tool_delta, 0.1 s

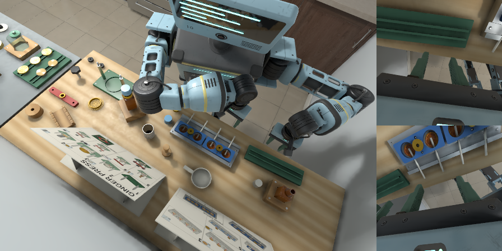R 224 724 394, 0 100 0, -77 0 63, 70. L 436 783 307, 0 100 0, -83 0 55, 44. Base. Camera 888, 7 89 44, 100 -8 0

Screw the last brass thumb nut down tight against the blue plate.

done
